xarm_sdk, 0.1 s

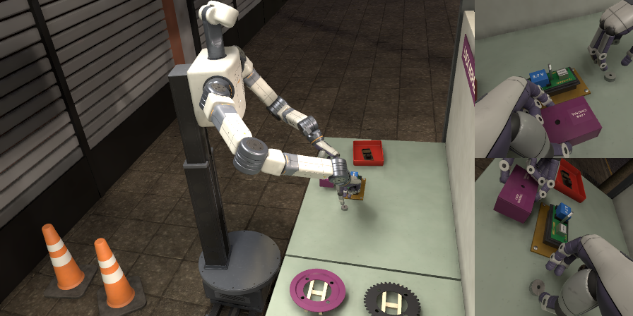R 543 -318 53, -1 0 -100, 43 90 0, 32, tips 15 23 124, 24 70 125, 6 71 125, -10 40 66, -21 39 59. L 487 -144 54, -10 -49 -87, -98 18 0, 33, tips 15 -13 124, 15 -80 125, 6 -43 67, -10 -40 59, -21 -40 54. Base. Camera 462 -1702 1101, -19 84 -51, 98 15 -13
right.set_servo_cartesian([543.3, -318.4, 52.6, -179.9, -0.3, 154.5])
right.set_gripper_position(285)
right.move_thumb(14.6, 23.2, 124.2)
right.move_index(24.1, 70.3, 125.3)
right.move_middle(6.2, 70.6, 125.0)
right.move_ring(-9.7, 40.4, 66.4)
right.move_little(-21.2, 38.9, 59.4)
left.set_servo_cartesian([487.0, -143.7, 54.3, 179.8, -30.1, -100.4])
left.set_gripper_position(293)
left.move_thumb(15.1, -13.3, 124.3)
left.move_index(14.8, -79.5, 125.3)
left.move_middle(6.2, -43.3, 67.4)
left.move_ring(-9.6, -40.3, 59.3)
left.move_little(-21.2, -39.9, 54.1)
base.move(0.0, 0.0, 0.0)

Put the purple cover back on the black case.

right.set_servo_cartesian([543.5, -318.4, 52.6, -179.9, -0.3, 154.5])
right.set_gripper_position(288)
right.move_thumb(14.8, 22.5, 124.3)
right.move_middle(6.1, 71.1, 124.9)
right.move_ring(-9.7, 40.7, 65.9)
right.move_little(-21.0, 38.8, 59.4)
left.set_servo_cartesian([508.7, -152.4, 93.3, 179.7, -30.1, -100.5])
left.set_gripper_position(165)
left.move_thumb(16.2, -32.3, 121.4)
left.move_index(16.7, -60.0, 122.3)
left.move_middle(6.3, -43.3, 64.4)
left.move_ring(-9.6, -40.9, 57.6)
left.move_little(-21.2, -40.8, 52.1)
base.move(-0.1, 0.0, 0.0)
